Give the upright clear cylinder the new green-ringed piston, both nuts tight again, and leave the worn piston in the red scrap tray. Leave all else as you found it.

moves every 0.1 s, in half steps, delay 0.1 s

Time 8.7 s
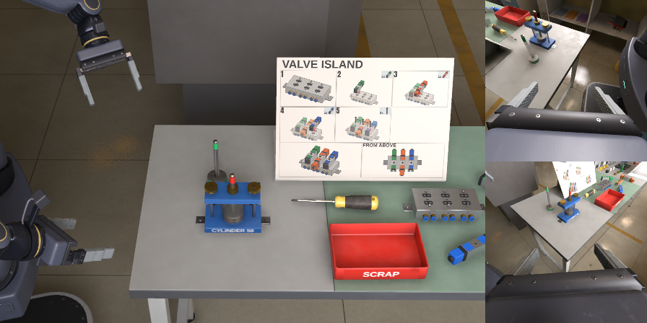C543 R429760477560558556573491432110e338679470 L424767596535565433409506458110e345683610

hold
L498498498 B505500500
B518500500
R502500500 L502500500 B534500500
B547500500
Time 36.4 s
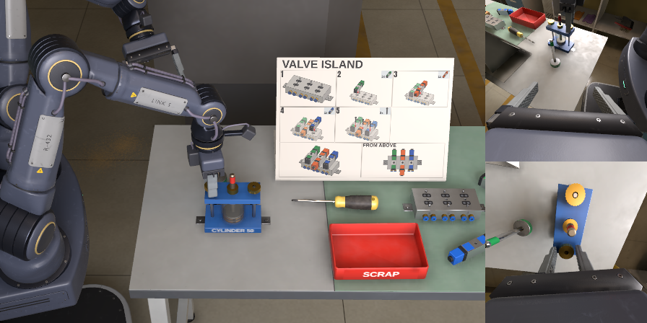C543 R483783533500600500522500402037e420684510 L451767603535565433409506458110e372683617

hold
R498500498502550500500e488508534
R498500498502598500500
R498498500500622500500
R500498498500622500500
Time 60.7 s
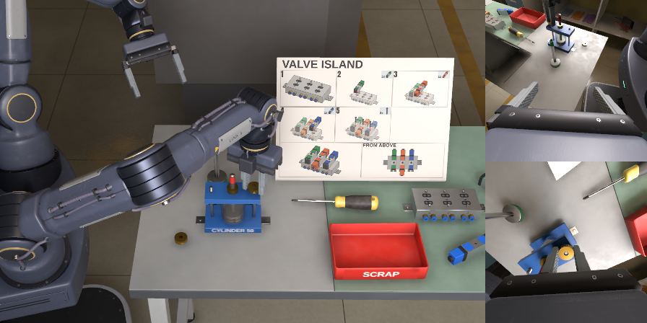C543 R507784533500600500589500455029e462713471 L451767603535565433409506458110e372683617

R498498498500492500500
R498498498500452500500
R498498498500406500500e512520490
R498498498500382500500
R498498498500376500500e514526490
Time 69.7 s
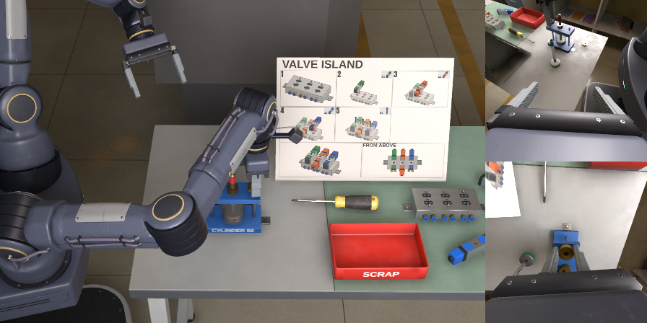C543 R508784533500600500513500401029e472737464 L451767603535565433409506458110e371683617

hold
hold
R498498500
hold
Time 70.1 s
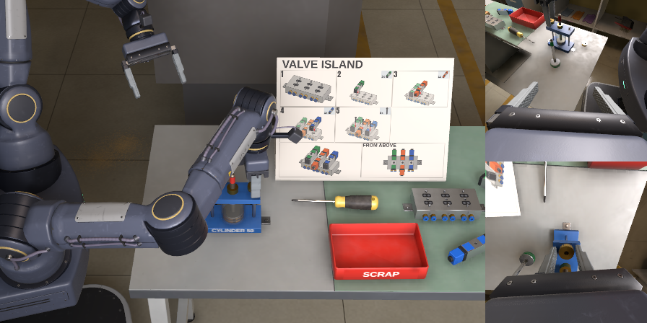C543 R507784533500600500513500401037e472737464 L451767603535565433409506458110e371683617

hold
hold
R498498498500550500500e500500500
R498498498500598500500
R498498498500622500500e496486500
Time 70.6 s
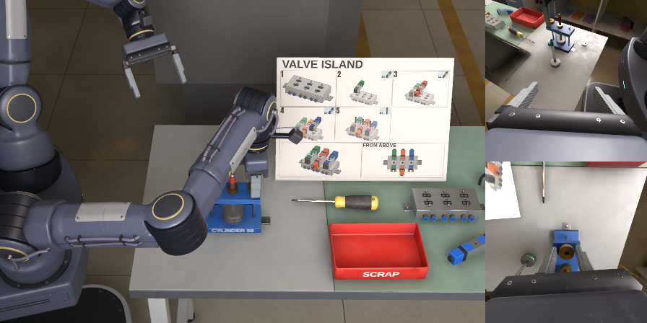C543 R507784533500600500500500400037e472737465 L451767603535565433409506458110e371683617

R498498500500624500500e496486502
R498498500500624498500e496486502
R498498498500622498500
R498498498500626500500e496486502
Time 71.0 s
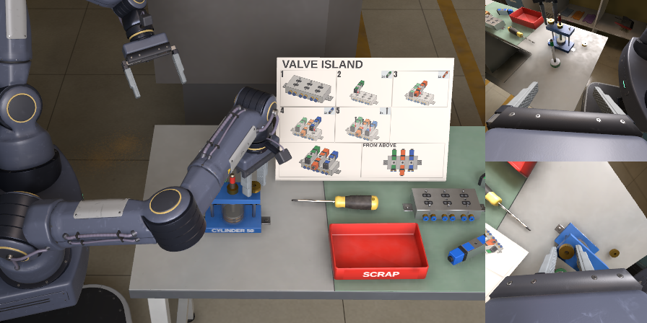C543 R507784533500600500417500444037e470732465 L451767603535565433409506458110e372683617

R500498500500624500500
R498500500500622500500e496488504
R498498500500624500500
R498500498500624500500e494484502
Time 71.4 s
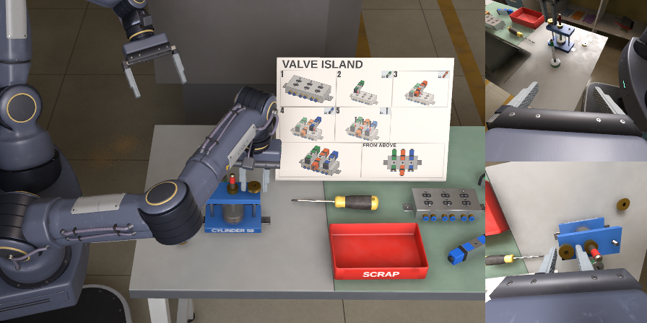C543 R507784533500600499404500529037e469729465 L451767603535565433409506458110e372683617

R498496498500624498500
R498498498500624498500e494484502
R498498500500622500500
R498500500502622500500e494484506
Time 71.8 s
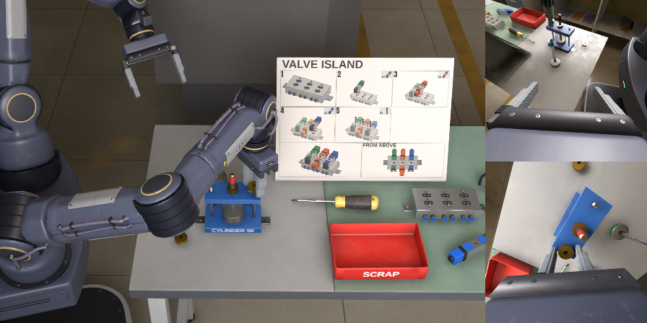C543 R507783533500600499452501588037e468726466 L451767603535565433409506458110e372683617

R498498500500624498500
R498498498500624500500e492482506
R498498500500624500500
R500500498500624500500e492482506
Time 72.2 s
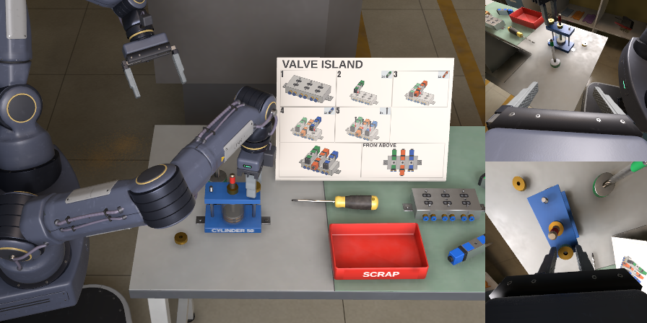C543 R507784533500600499536501593037e466721467 L451767603535565433409506458110e372683617

R498498498500624498500
R498498498500622498500e490482506
R498498500500624498500
R498498500502622500500
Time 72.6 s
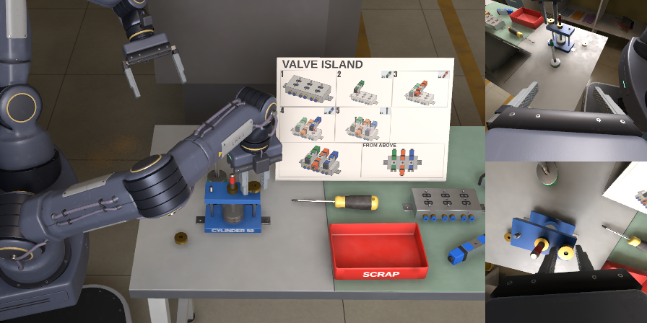C543 R507784533500600499598500520037e464716469 L451767603535565433409506458110e372683617

R498498498502616500463e490480510
R498498498500574500500
hold
hold
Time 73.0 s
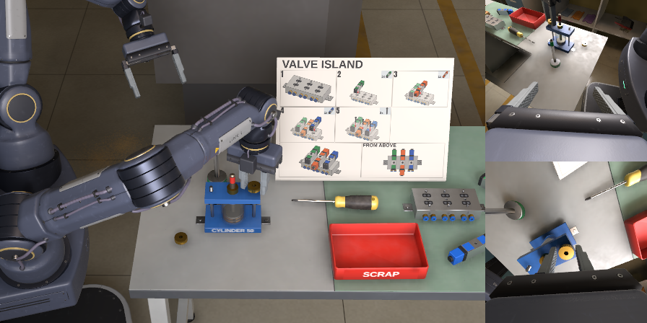C543 R507784533499600500590500457037e462713470 L451767603535565433409506458110e372683617

hold
hold
R498498500500492498500
R498498500500452500500
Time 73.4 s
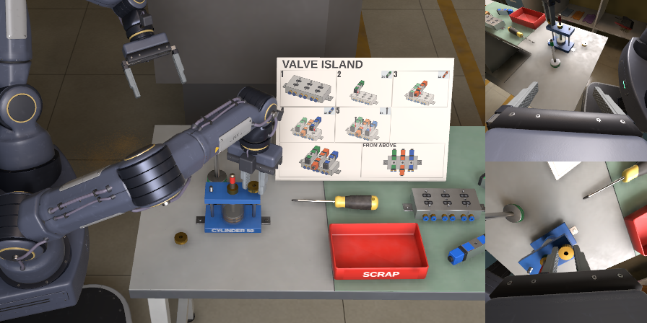C543 R507784533500600500590500456029e462713471 L451767603535565433409506458110e372683617

R498498500500406500500e512520490
R498498500500382500500
R498498500500374500500e514528488
R498498500500376500500
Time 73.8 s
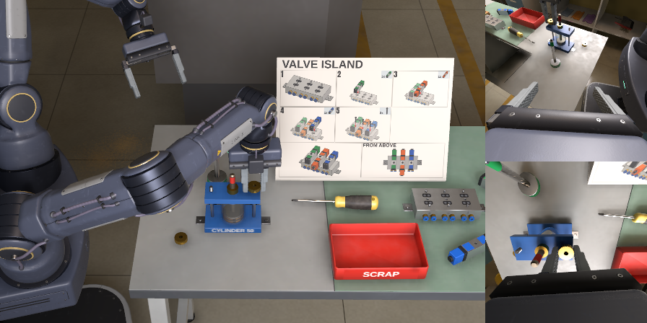C543 R507784533500600499598500519029e464716469 L451767603535565433409506458110e372683617

R500498500500376500500e512526492
R500498500500376500500
R500498500500378502500e512526494
R500498500500378502500
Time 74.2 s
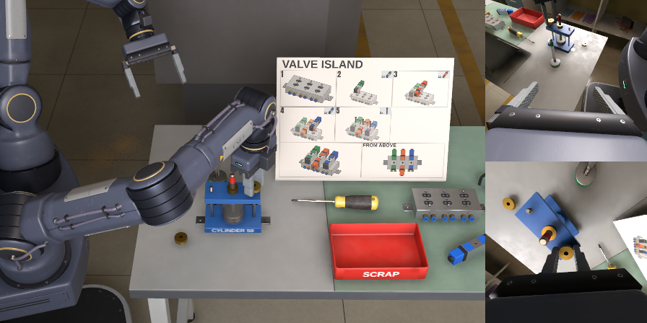C543 R507784533500600499547500588029e466720467 L451767603535565433409506458110e372683617

R500498500500376500500e512526496
R500498500500376500500
R500498500500376500500e510526496
R500498500500376500500
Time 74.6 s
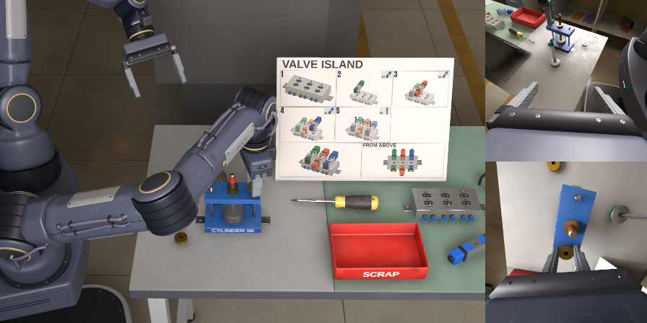C543 R507784533500600500462500593029e468725466 L451767603535565433409506458110e372683617

R500498500500376500500e510524498
R500498502500376500500
R500498502500376500500e508522500
R500498502500374500500
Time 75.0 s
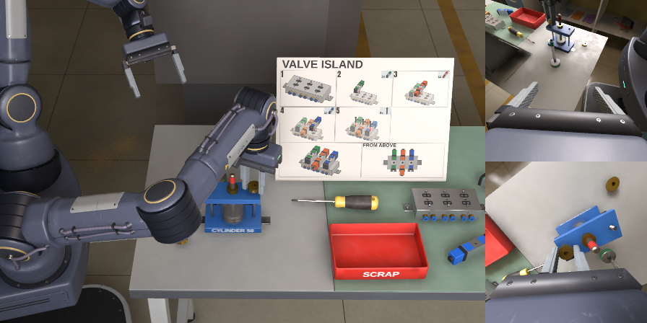C543 R507784533500600499405500530029e469729465 L451767603535565433409506459110e372683617

R498498502500374502500e508522502
R498498502500378502500
R498498502502378502500e506520500
R498498502502374502500
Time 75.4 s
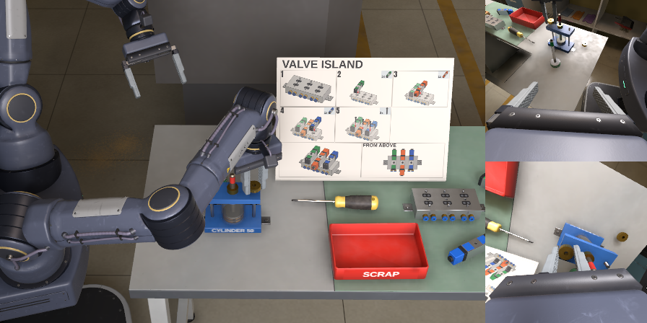C543 R507783533500600499423500437029e471733465 L451767603535565433409506458110e372683617

R498498502500374502500e506520502
R498498500500374500500
R498498500500382500510e506518502
R498498500500424500508
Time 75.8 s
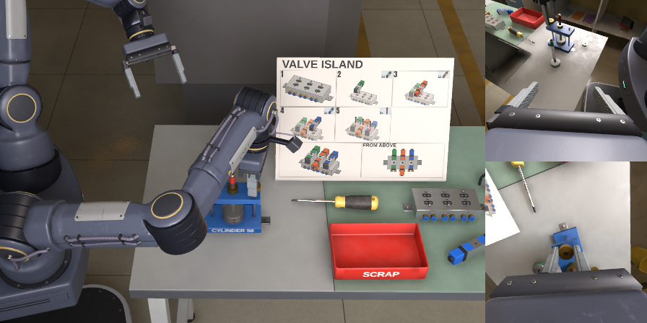C543 R507783533500600500490500401029e472736464 L451767603535565433409506459110e372683617

R498498500500472500500
hold
hold
R498498500500500500500
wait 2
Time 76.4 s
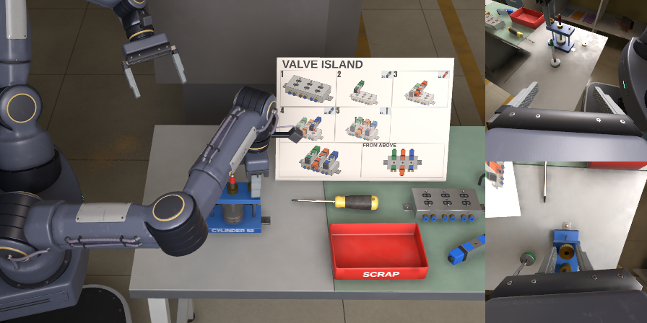C543 R507783533500600500512500401037e472737465 L451767603535565433409506458110e371683617

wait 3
R498498498500550500500
R498498498500598500500e498490502
R498498498500622500500
R498500498500622500500e498490502
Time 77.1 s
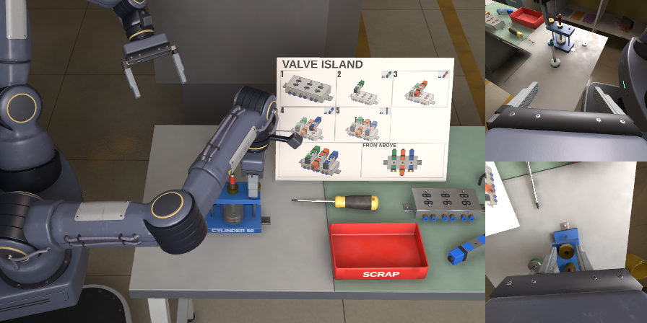C543 R507783533500600500469500405037e471735465 L451767603535565433409506458110e372683617

R500498500500624498500
R500498500500624498500e496488502
R498498498500626500500
R498500498500624500500e496486502
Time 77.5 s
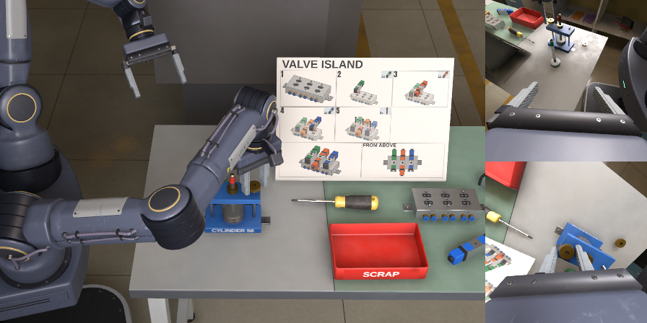C543 R507783533500600500407500464037e470732465 L451767603535565433409506458110e372683617

R498498500500622500500
R498498500500622500500e494486502
R498498500500624498500
R498498498500622498500e494484502
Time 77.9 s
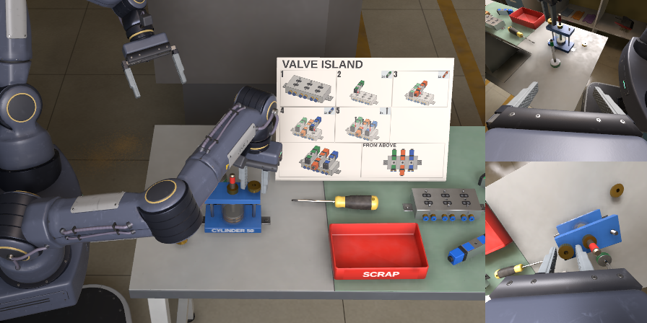C543 R507783533500600499413500550037e469728465 L451767603535565433409506458110e372683617

R498498498500622500500
R498500498502624500500e494484504
R498498500500624500500
R498498500500622500500e492482506
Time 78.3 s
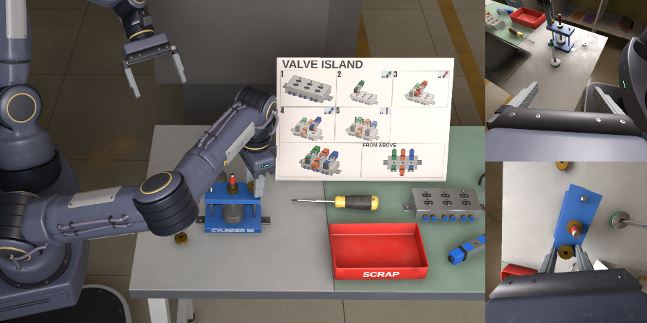C543 R507783533500600500473500596037e468725466 L451767603535565433409506458110e372683617

R498496500500622498500
R498498498500624498500e492482504
R498498498500624498500
R498500498502622500500
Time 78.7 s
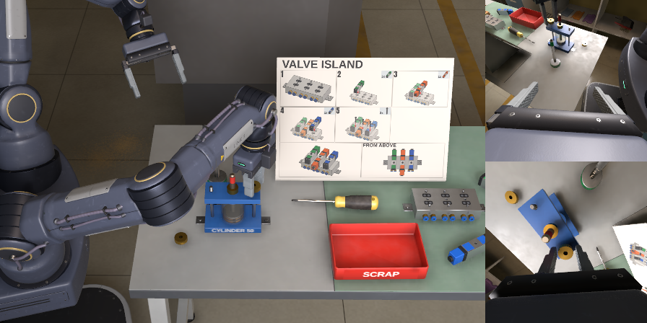C543 R507783533500600499557501582037e466720467 L451767603535565433409506459110e372683617

R500498498502624500500e490480508
R498498500500622500500
R498500500500624500500e492484510
R498498500500614498463
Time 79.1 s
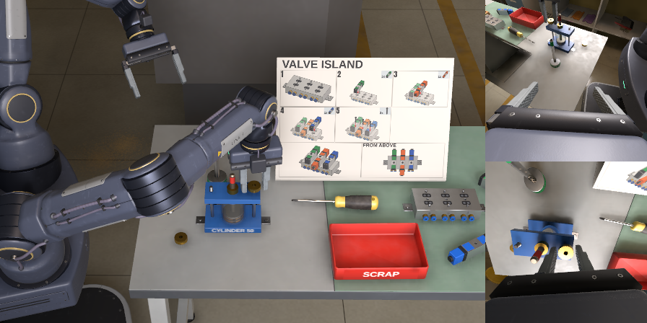C543 R507783533499600500600501508037e464716469 L451767603535565433409506458110e372683617

R500498498500574498500
R498498498500528500500
hold
R498498498500492500500
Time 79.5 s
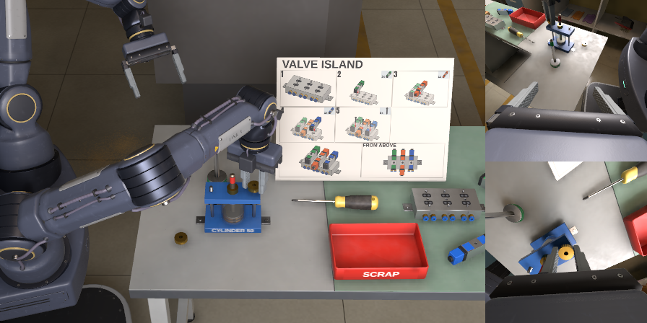C543 R507783533500600500589500455029e462713471 L451767603535565433409506458110e372683617

R498498498500450500500e508514494
R498498498500406500500
R498498498500382500500e514526490
R498496498500376500500
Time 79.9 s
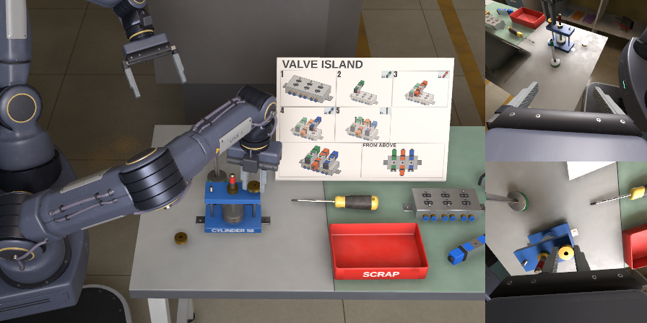C543 R507783533500600500599500487029e463715469 L451767603535565433409506458110e372683617

R498496498500378500500e514526492
R500496498500376500500
R500496498500378502500
R500496500500378500500e512524496
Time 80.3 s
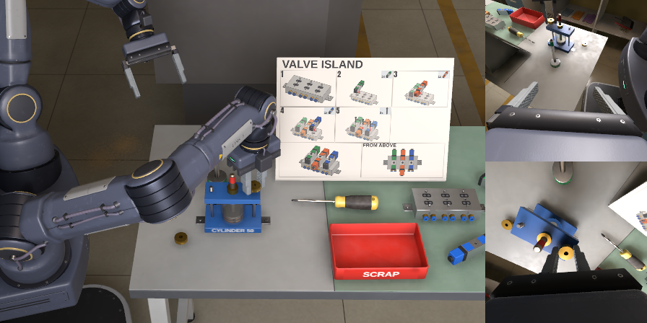C543 R507783533500600500573500568029e465719467 L451767603535565433409506458110e371683617

R500494500500374500500
R500494500500374500500e512524498
R500494500500378500500
R500494500500376500500e510522500
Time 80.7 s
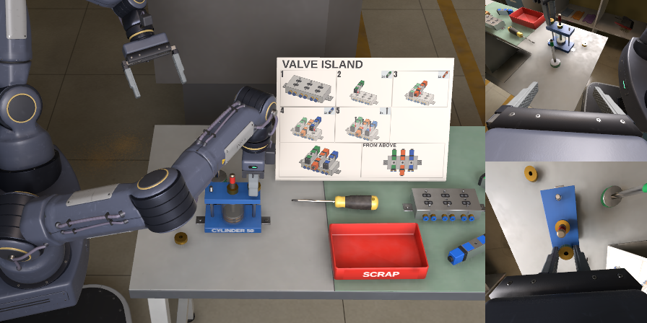C543 R507783533500600500494500600029e467724466 L451767603535565433409506459110e372683617

R500494500500376500500
R500492502500376500500e508522500
R500492502500376500500e508522500
R500492502502376500500e508520500
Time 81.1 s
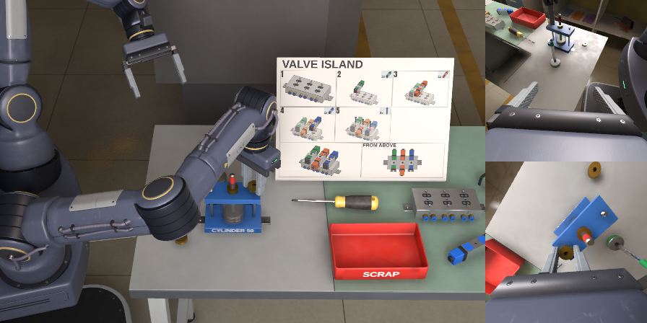C543 R507783533500600499419500559029e469728465 L451767603535565433409506458110e372683617

R500492502502376500500e506516500
R500492502502378500500e506516502
R498492502502378500500e506516502
R498492502500376500500e506516504
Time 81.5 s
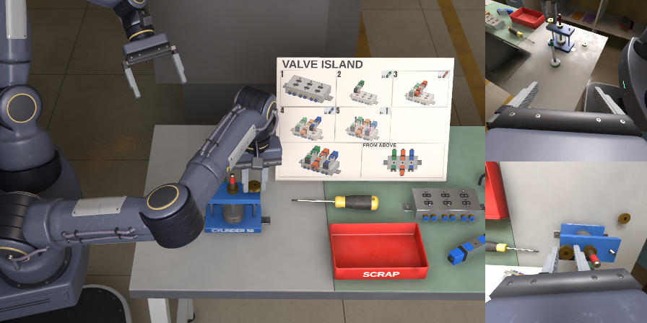C543 R507783533500600499403500475029e470732465 L451767603535565433409506458110e371683617

R498492502500376500500e506514504
R498498500500376500500e506516502
R498500500502376502500
R498500500500384502500
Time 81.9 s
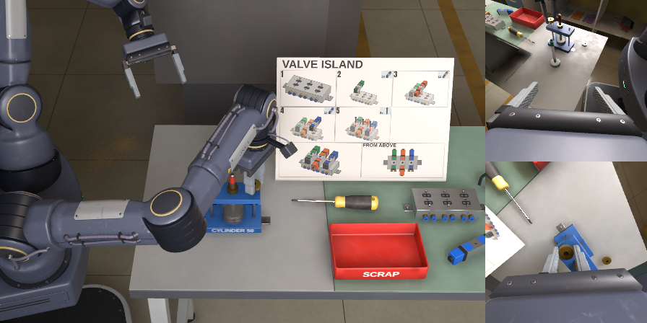C543 R508782533500600499458500409029e471735465 L451767603535565433409506458110e372683617

R498498500500426500500
hold
hold
hold
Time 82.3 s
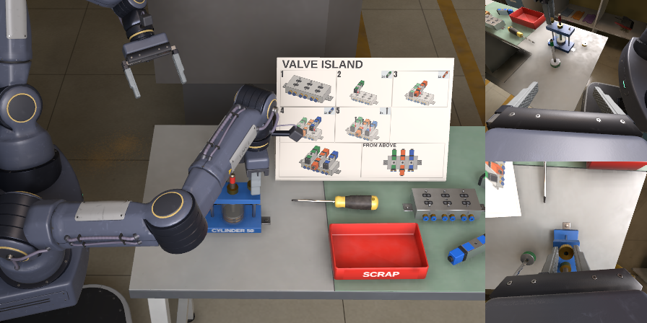C543 R507782533500600499512499401029e472736465 L451767603535565433409506458110e372683617

R498488500
R498478500
R498472500
R500474498e492476504
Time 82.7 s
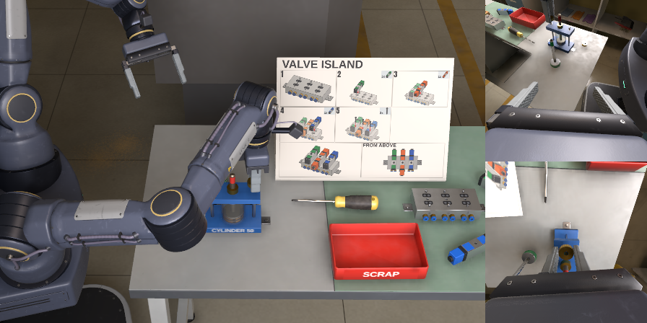C543 R507780533500600500512500401029e471735465 L451767603535565433409506458110e372683617

R512480490500508500500e490470504
R528492480500518500500
R550520468500538500500
R564550458500558500500
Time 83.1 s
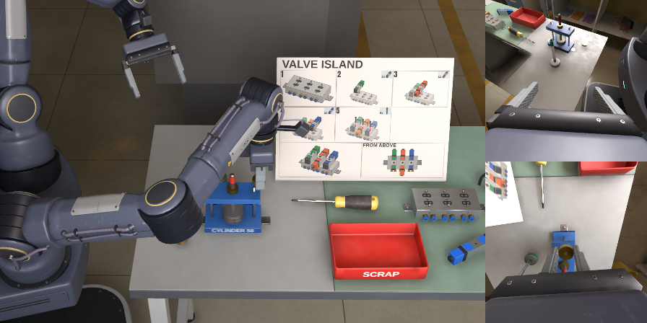C543 R512777531500600500503500400029e470730466 L451767603535565433409506458110e371683617

R568580454500574498500
R562594460500580498500e512546494
R544604470500574498500e514556494
R524598482500558498500e512552496
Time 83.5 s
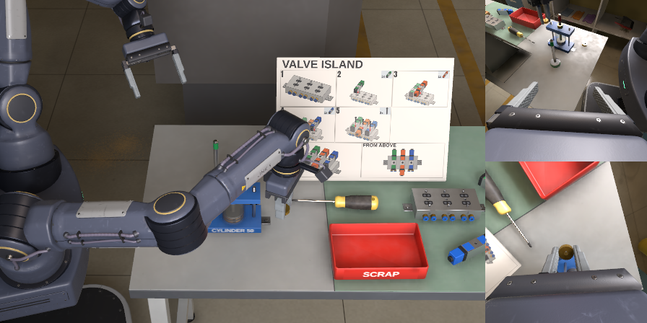C543 R525794523499600500453500412029e472737465 L451767603535565433409506458110e371683617

R510574492500532498500
R502548498
R498524500
R496516500500500500515
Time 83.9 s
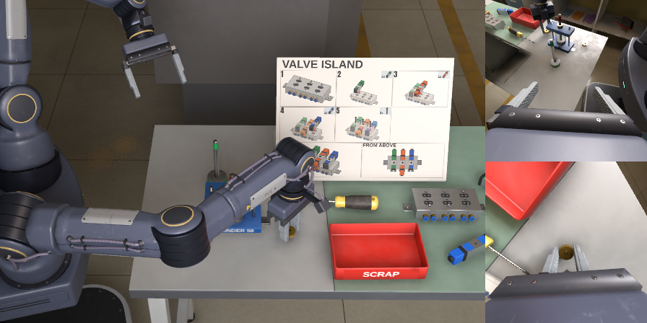C543 R527809521500600500436500423029e474745464 L451767603535565433409506458110e371683617

hold
hold
hold
hold
